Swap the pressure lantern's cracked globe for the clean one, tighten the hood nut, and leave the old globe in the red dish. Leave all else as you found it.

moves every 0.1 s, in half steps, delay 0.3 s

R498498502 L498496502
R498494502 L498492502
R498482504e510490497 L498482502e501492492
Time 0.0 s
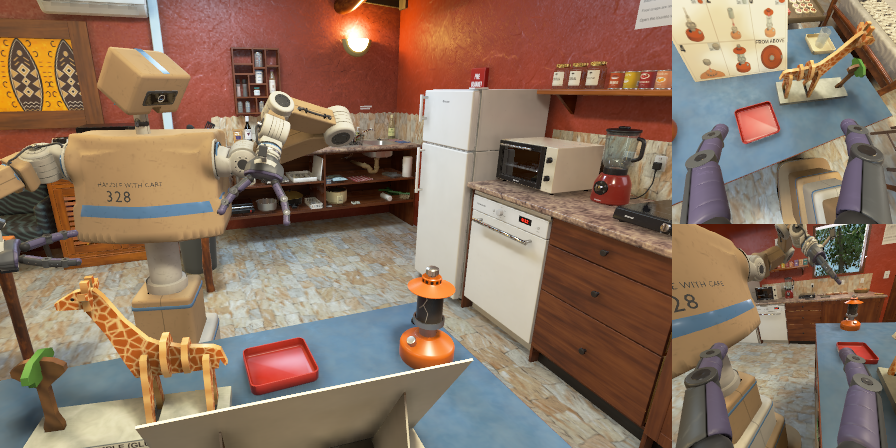C518 R348583463584507554553513416126t500426646i500574647e257570475 L451566470487573433402482499126t500575646i500426647e498525552

R498468504e512476497 L498468502e503482488
R498454504e514464497 L498454502e504472483
R498444504e512458497 L498444504e502464482
R498442504e512456497 L496444504e502462484
R498448504e512456495 L496448502e500464484
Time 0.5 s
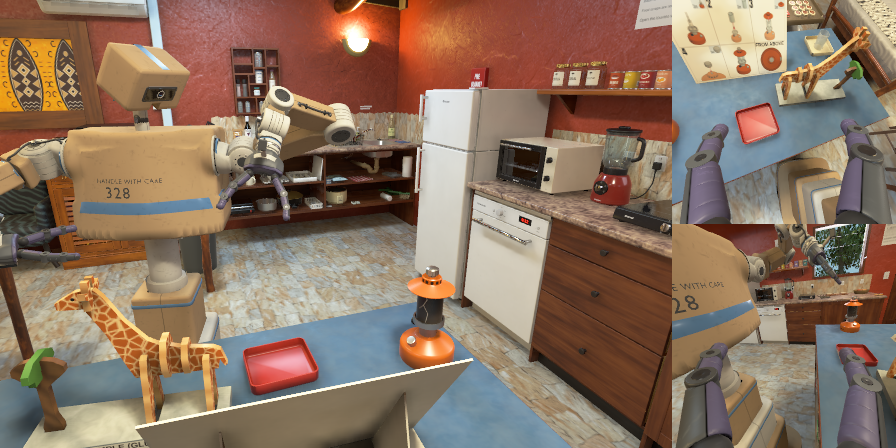C518 R348578463584507554553513416126t500426646i500574647e259566475 L452561470487573433402481499126t500575646i500426647e499522551

R498452502e510456495 L496452502e501466486
R498458502e510458497 L498458502e501468488
R498458504e510458497 L498458502e501468488
R500454504e510456497 L498454502e501466486
R498452504e508456497 L496452502e501464486
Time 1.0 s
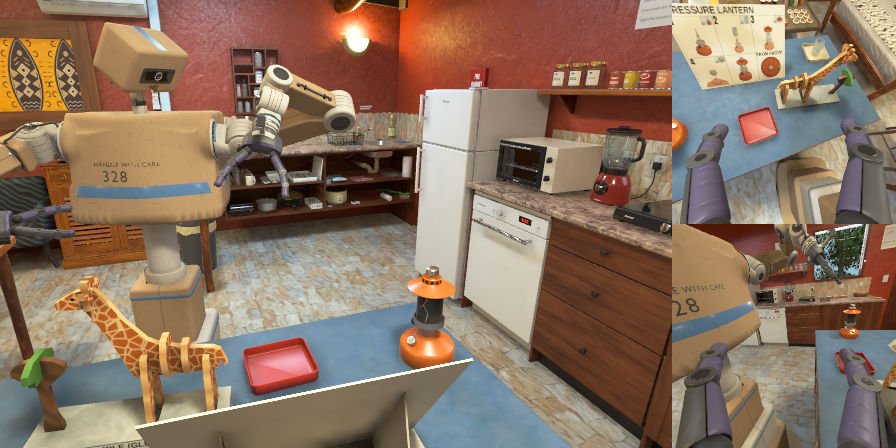C518 R348565463584508554552513416126t500426646i500574647e261556474 L451548470487573433402481499126t500575646i500426647e499513547

R498456504e508458497 L496456502e501466486
R498458504e510460497 L496456502e501468488
R498460504e512460497 L498460502e501466490
R498468504e512460497 L498468502e502466496
R498482504
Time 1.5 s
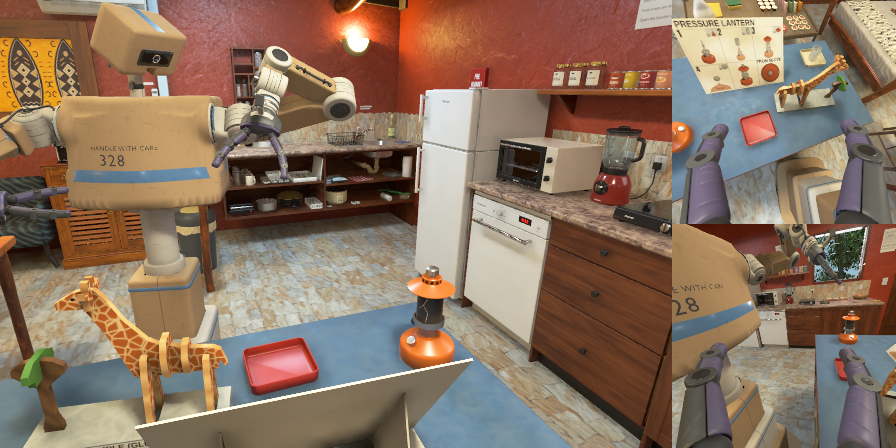C518 R348555463584507554553513416126t500426646i500574647e262548474 L451538470487573433402482499126t500575646i500426647e500506545

hold
hold
hold
hold
hold
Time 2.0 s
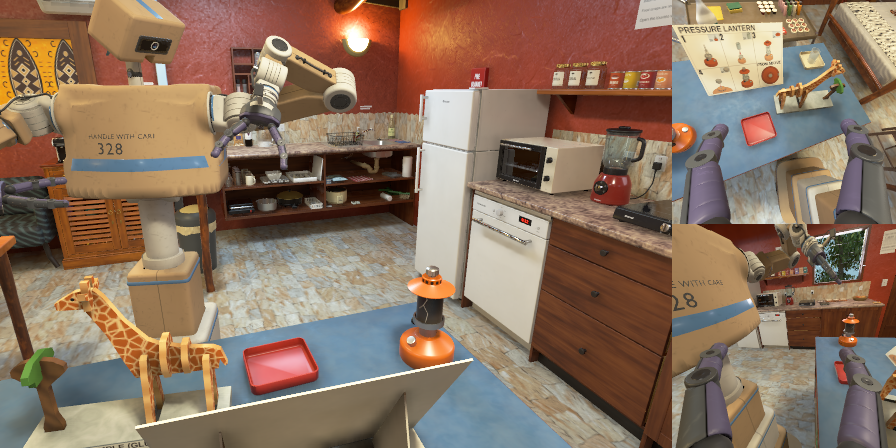C518 R348551463584507554553513416126t500426646i500574647e263541474 L452534470487573433402482498126t500575646i500426647e500500544

B500504505
B499514515
B499526528
B498537541
B497546552
L507498505 B495554559
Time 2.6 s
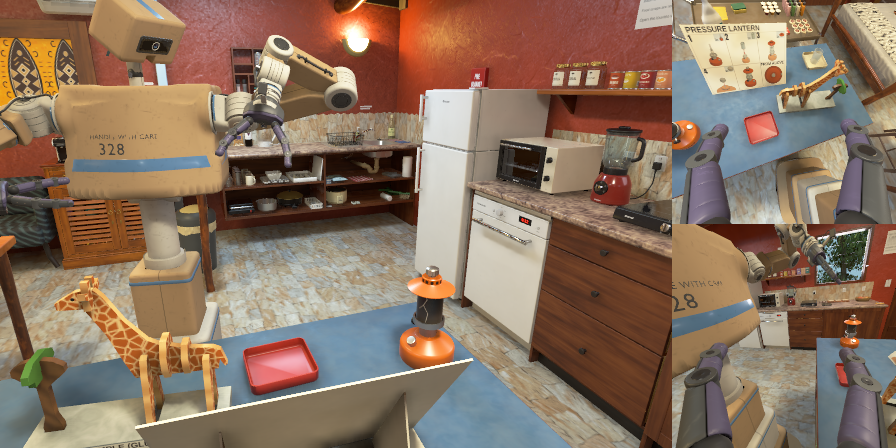C518 R355551463582507557556513418126t500426646i500574647e271541471 L458533474491573433402482494126t500575646i500426647e505500551

B495560566
B494564571
B494564572
B494563570
B495558564
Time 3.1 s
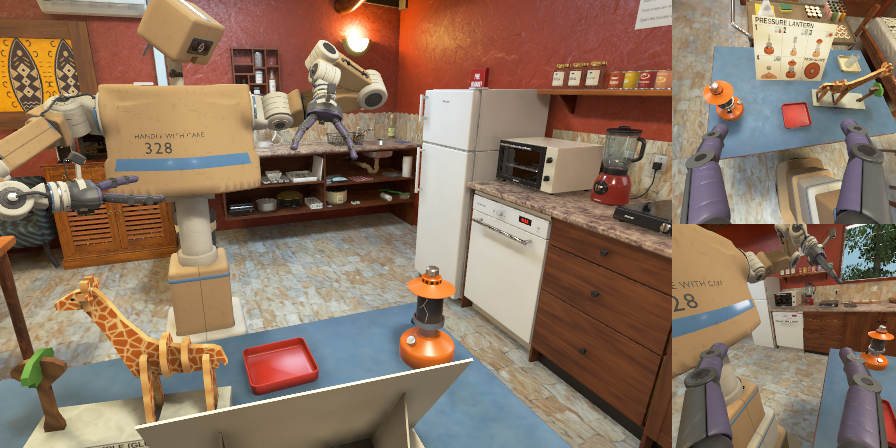C518 R401551472568507573572513432126t500426646i500574647e316542462 L500534504505573432405482474126t500575646i500426647e528500589

R494496503 B496551556
B497543547
B498532536
B499521523
L494496499 B500509511
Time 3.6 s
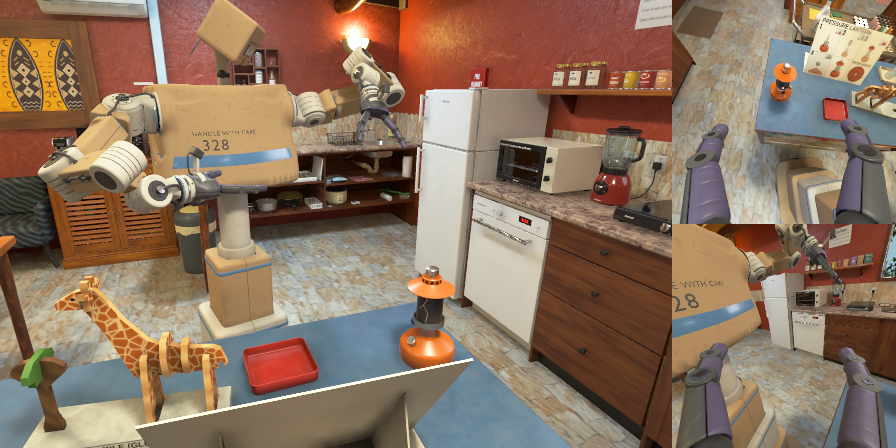C518 R445551490551508586585513449126t500426646i500574647e363541461 L534534543519573434413481454126t500575646i500426647e543499630

B503508509
B508516518
B514528531
B518538543
B522548553
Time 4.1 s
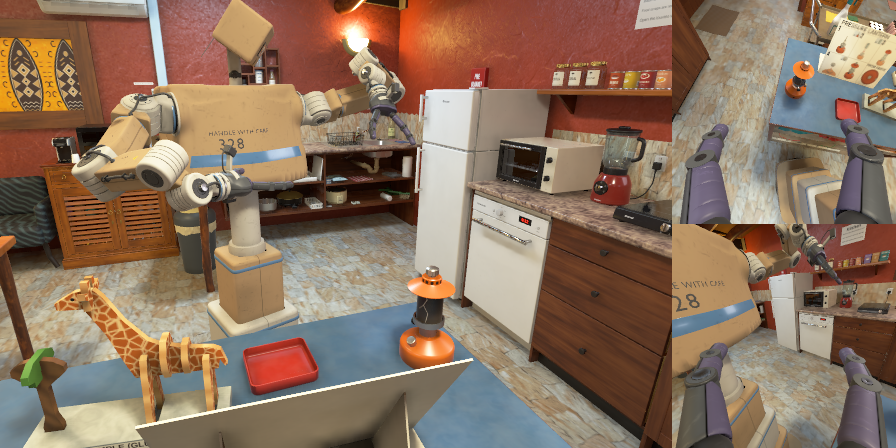C518 R455551495545507589588513454126t500426646i500574647e379541462 L541533553524573436416483449126t500575646i500426647e547499643

B525554560
B527560567
B528563571
B528562570
B526558565
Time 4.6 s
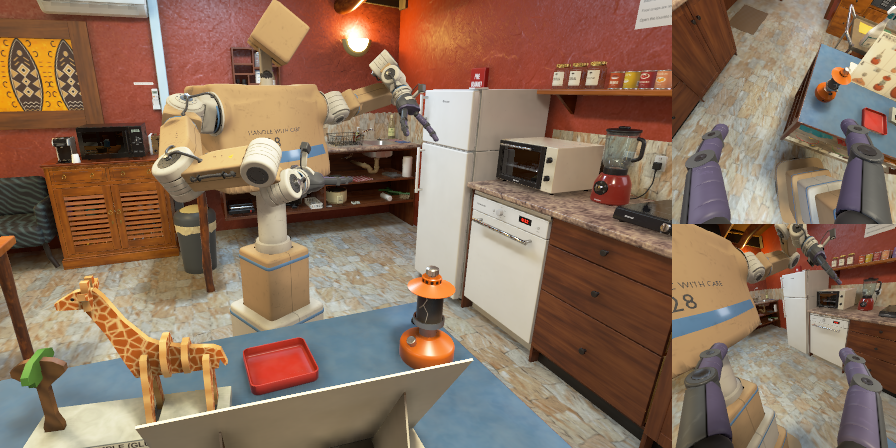C518 R498551511527507596595513472126t500426646i500574647e427541463 L571534584535573442428482434126t500575646i500426647e558500673

B525555561
B521546551
B517537541
B511524527
B506512514
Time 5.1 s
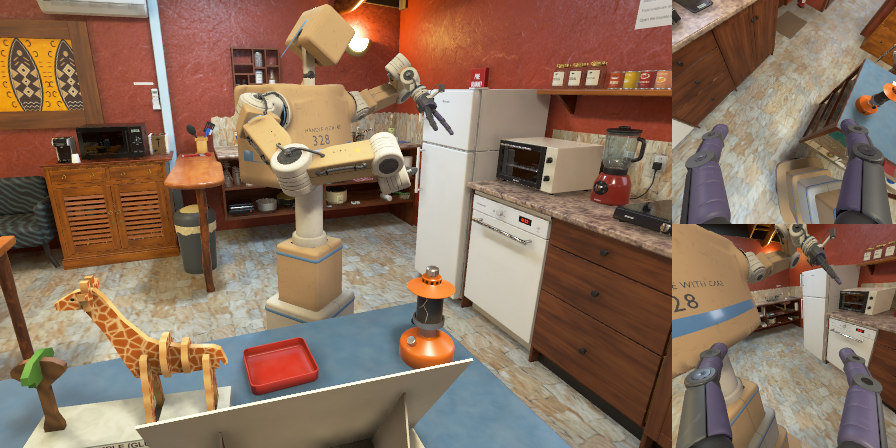C518 R541551539505508600599514494126t500426646i500574647e482541476 L596534627547573450444481419126t500575646i500426647e563500709

hold
hold
hold
hold
hold
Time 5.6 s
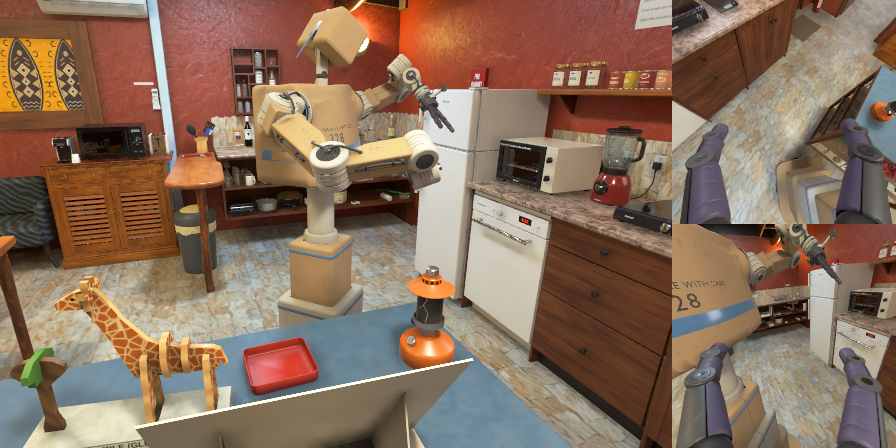C518 R549551545500507600599513499126t500426646i500574647e494541480 L599533636550573453448482416126t500575646i500426647e564499717

hold
hold
hold
R495500488494500505500t500508500i500492500
R496502476489500509500t500512500i500488500
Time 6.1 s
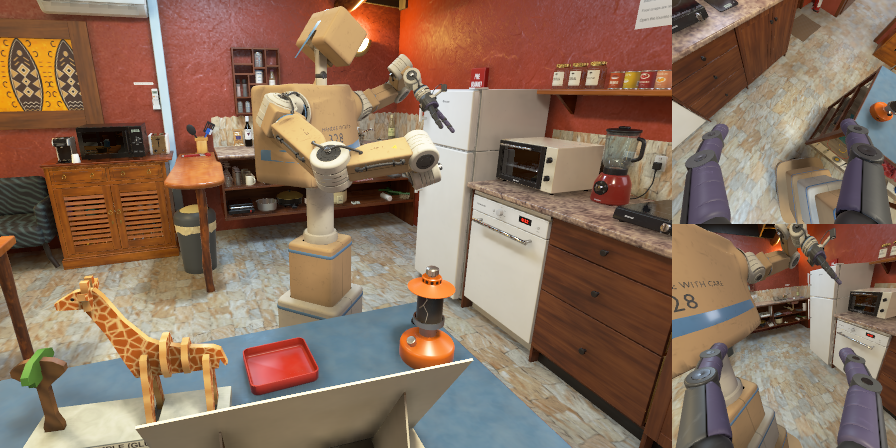C518 R550551546500508600599513499126t500426646i500574647e494541480 L600534636549573453448482416126t500575646i500426647e563500717

R498506460481502514500t500511500i500489500
R499508448474504519500t500508499i500490499
R497512434466506524500t500506500i500489500
R496514426462506526500t500505500i500489500
R496514424460508524500t500506500i500488500
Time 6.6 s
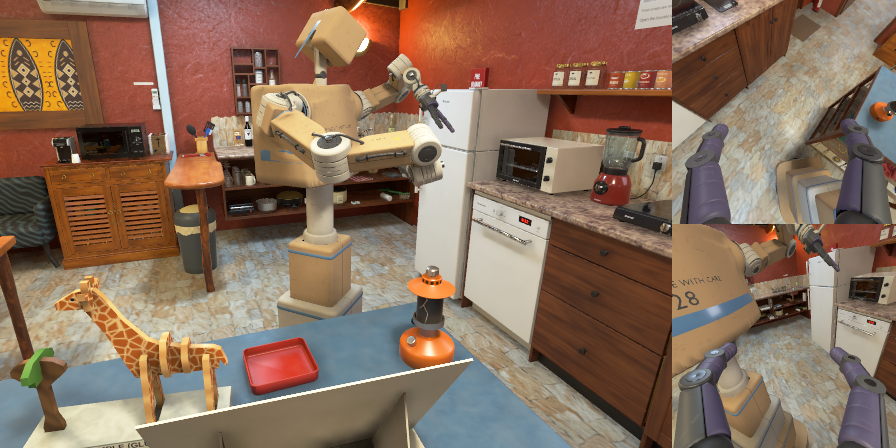C518 R550553538500519598597522495105t500439646i500560647e495532477 L600534636550573453448482416126t500575646i500426647e563500717

R498514424458510524500t500507500i500489500e519402510
R496514424460512526500t500508500i500489500e516412514
R496514424460514524500t500508500i500488500e514424521
R496516424458516524500t500508500i500488500e514436523
R496516426460518522500t500508500i500495500e513448525
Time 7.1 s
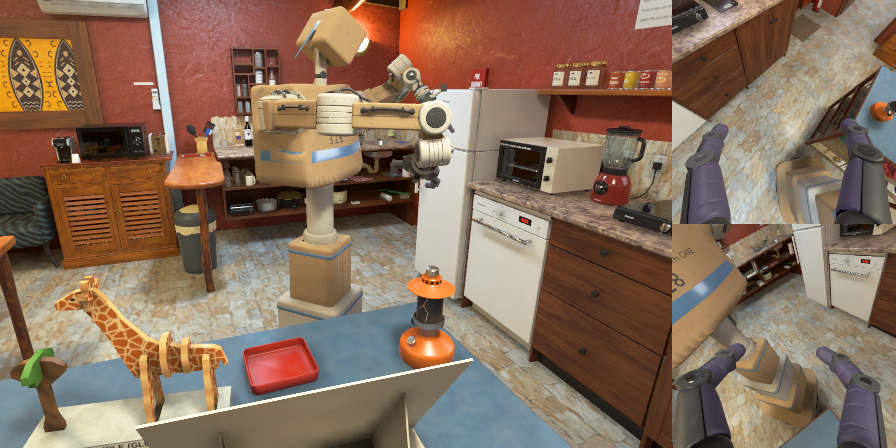C518 R550558518500550587589539477077t500449646i500543647e498508477 L600534636550573453448482416126t500575646i500426647e563500717

R496516424458520522500t500508500i500495500e514458523
R498518424460520520500t500511500e519468526
R498518424460520518500t500503500i500492499e525480528
R498518426459522516500t500515497i500475493
R498518426459524514500t500506499i500493498
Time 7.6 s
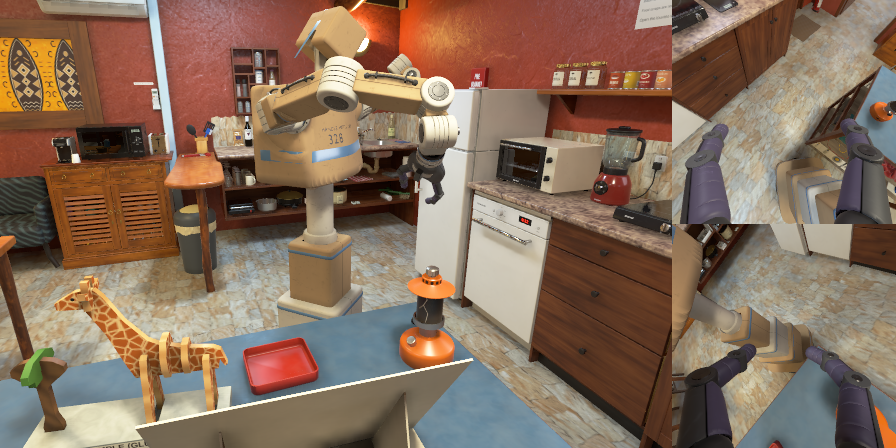C518 R550562499501574568576543452056t500461646i500533647e500497481 L600534636550573453448482416126t500575646i500426647e563500717

R498520426459526514500t500502500i500507501
R497520428459526512500
R497520428459526510500t500497501
R499522428461526508500
R499524432462526506500
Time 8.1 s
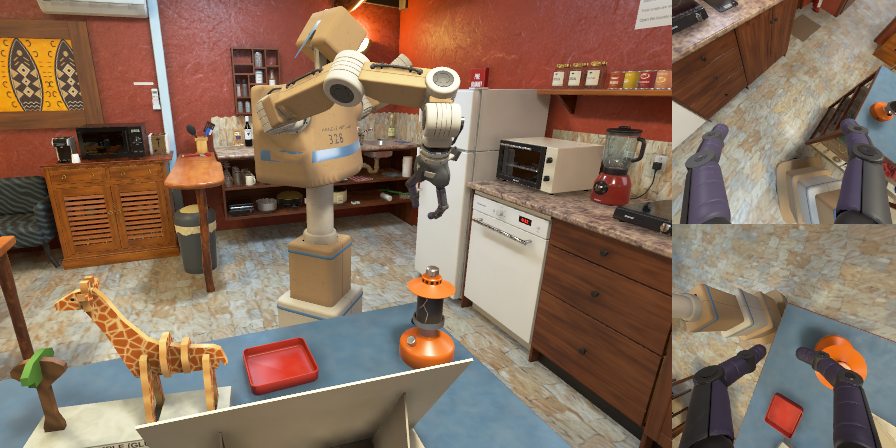C518 R550568477501593536555529422041t500470646i500527646e504494486 L600534636550573453448482416126t500575646i500426647e563500717

R498532440466522505500
R497538450470520503500
R499544466480514502500
R498546480488508499500
R497540492
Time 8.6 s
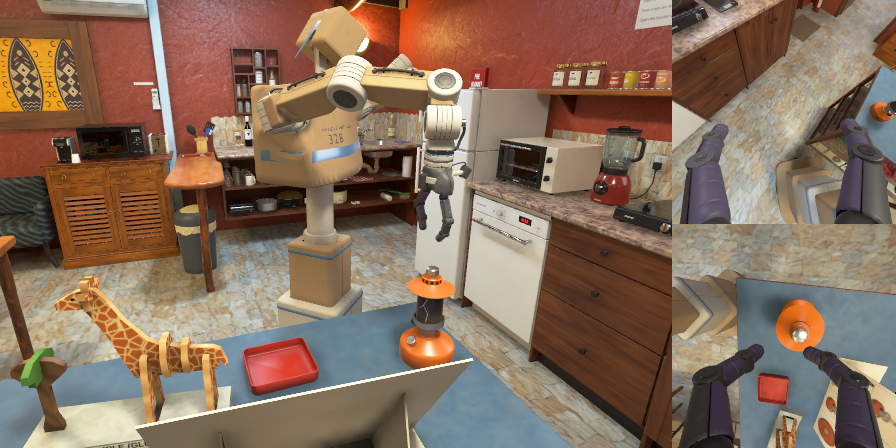C518 R551575459500600506536506407046t500468646i500530646e505497486 L600534636550573453448482416126t500575646i500426647e563500717

R496528498496502498500
R496514500
R496504502
hold
hold
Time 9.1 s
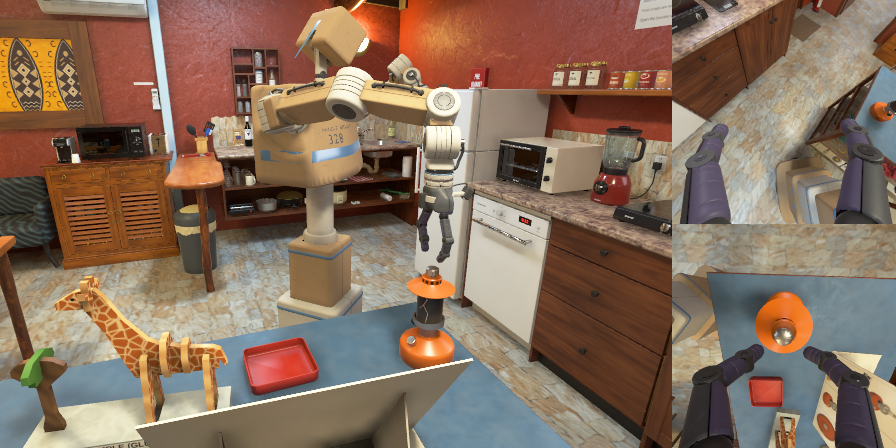C518 R551583456500600500532500405046t500468646i500530646e505502484 L600534636550573453448482416126t500575646i500426647e563500717

hold
hold
R494498503
R492496503
R492496503
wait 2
R498512502500504500500
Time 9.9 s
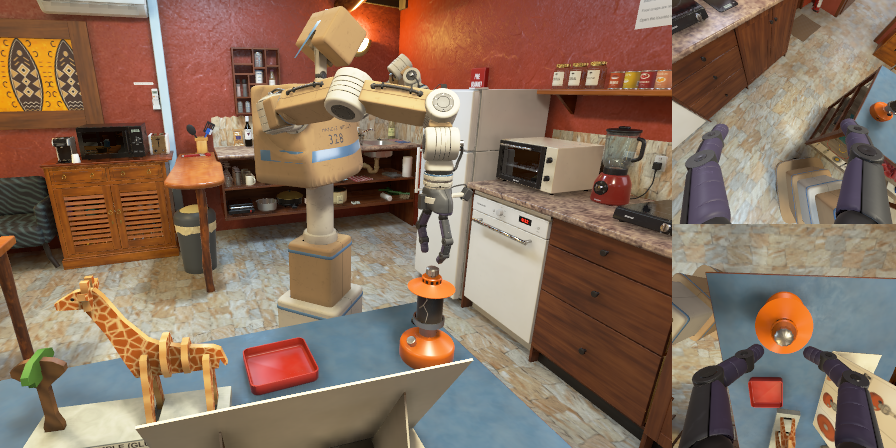C518 R550584456500600500532500405046t500468646i500530646e504502483 L600534636550573453448482416126t500575646i500426647e563500717

R500526504500508500500t500505500i500496500
R500534504500508500500
R500534502500506500500t500510500i500490500
R498532502t500512500i500489500
R496526502t500511500i500489500
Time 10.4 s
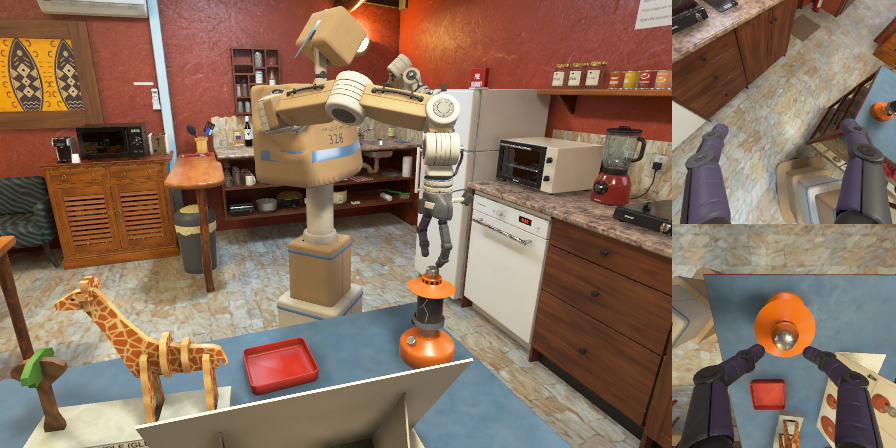C518 R551588456500600500528500404039t500472646i500528646e505505484 L600534636550573453448482416126t500575646i500426647e563500717

R494514501t500509497i500487496
Rt500521490i500469485
Rt500532480i500454469
Rt500534479i500452467
Rt500535479i500452466
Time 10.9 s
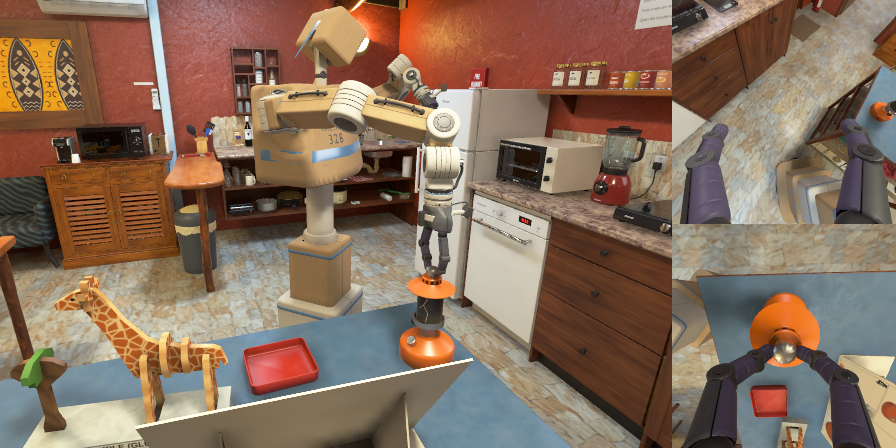C518 R551593456500600500527500404022t500481646i500520646e506509484 L600534636550573453448482416126t500575646i500426647e563500717

hold
R496500500
R496510500
R494518501
R494518501500496500500
R494518499500488500500e506520503
R496516498500478502500e511520509
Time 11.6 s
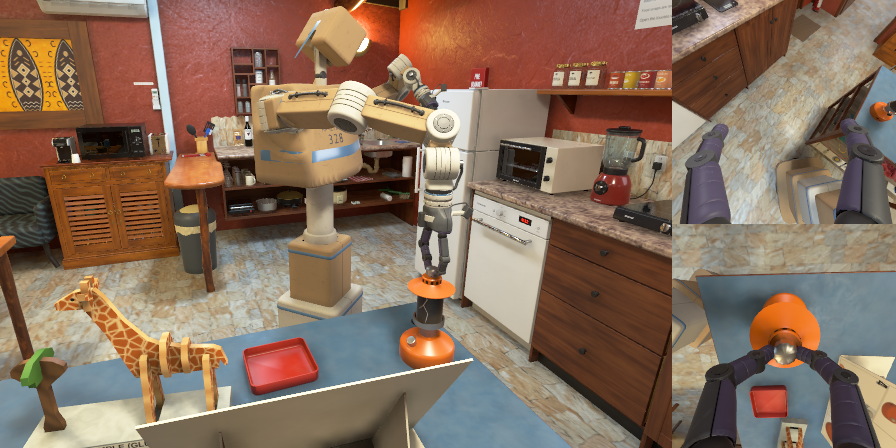C518 R551594456500600500527500404020t500483645i500519645e506509484 L600534636550573453448482416126t500575646i500426647e563500717

R496516498502468502500e509512505
R494516499502460500500e500508500
R494516501500450500500e498504496
R494516501500438500500
R494516501500424502500
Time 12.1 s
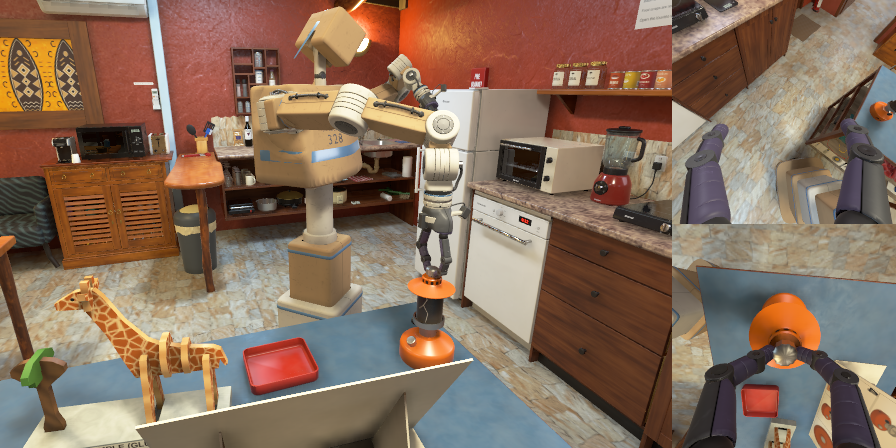C518 R551594456500600500542500409020t500483645i500519645e506510484 L600534637550573453448482416126t500575646i500426647e564500717

R494514501502410502500e506506503
R494514501502410500500e502512502
R494516501500438500500
hold
hold
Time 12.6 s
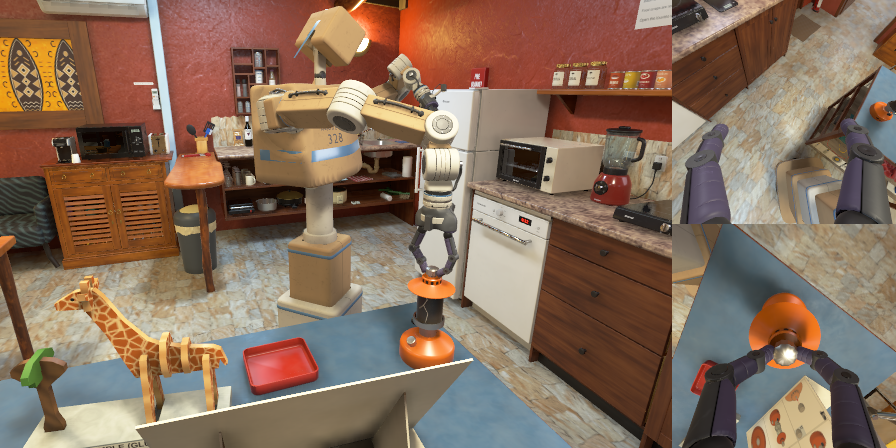C518 R551594456500600500587500450020t500483645i500519645e506509484 L600534636550573453448482416126t500575646i500426647e564499717

R496516500502498502500
hold
hold
R494512501500464500500t500533481i500453470
R494508501500428500500t500532482i500454471e498504496
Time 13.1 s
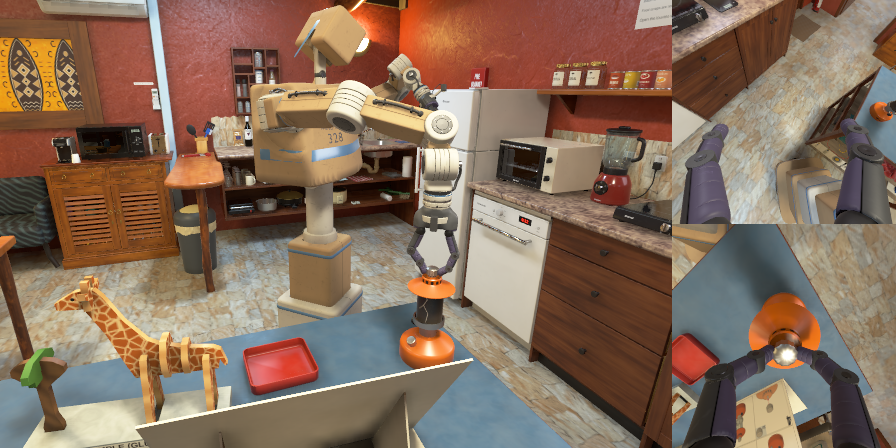C518 R551594456500600500595500467020t500483645i500519645e506509484 L600534636550573453448482416126t500575646i500426647e564499717

R494504501500400500500i500455473e500508502
R494500501500384500500t500531483i500456473
R496498500500376500500e503498506
R494496501500374502500t500530484i500457474
R494496503500374500500e507504507
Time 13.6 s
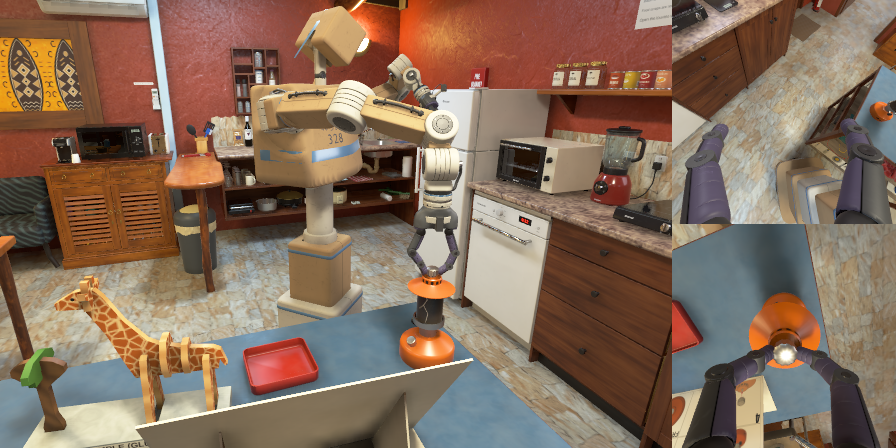C518 R551594456500600500598500518020t500483645i500519645e505508483 L600533636550573453448482416126t500575646i500426647e564499717

R494496503500372500500 Le502498498
R494498503500376500500e505504508
R494498503500376500500e507504509
R494498503500374500500e509508507
R494498501500374500500
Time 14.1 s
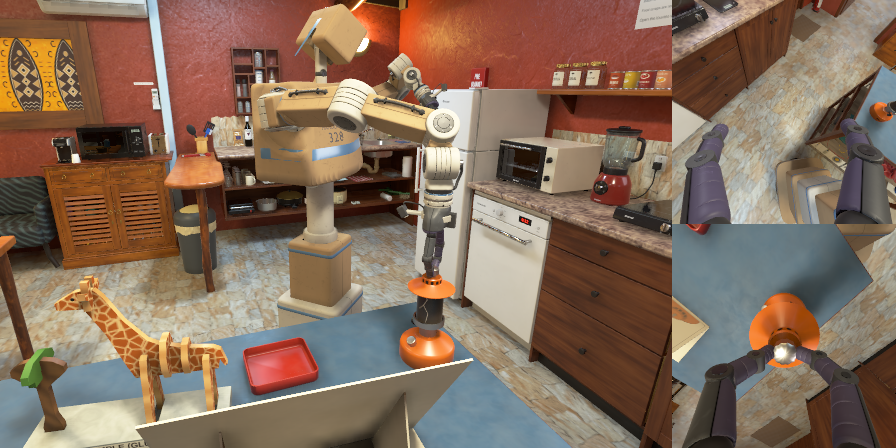C518 R552594456500600500528500596020t500483645i500519645e505508483 L600534636550573453448482416126t500575646i500426647e563500717

R494498501500378500500e509506505
R494498503500374500500
R494498501500376500500e506502503
R492498501500376500500e504502502
R492498501500378498500e502510502
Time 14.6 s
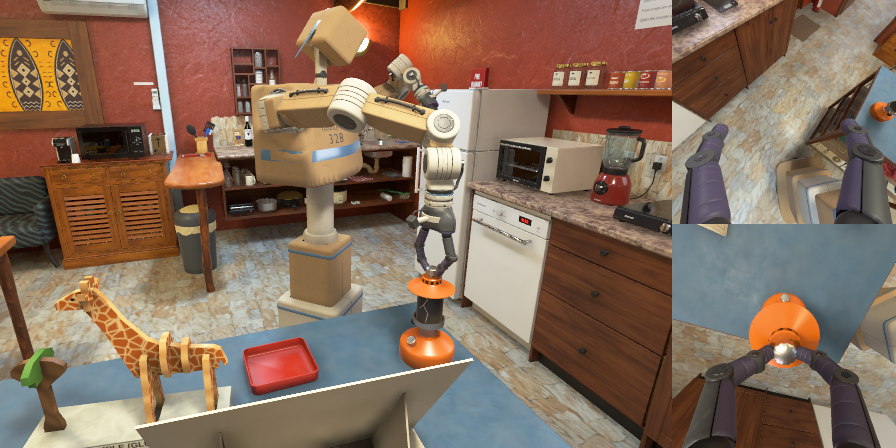C518 R552594456500600500436500577020t500483645i500519645e506508484 L600534636550573453448482416126t500575646i500426647e563500717

R492498501500376498500e502510504
R492498501500376500500e505502506
R494498501500376500500e505496506
R494498501500376500500e505498506
R494498499500378500500t500523489i500466483
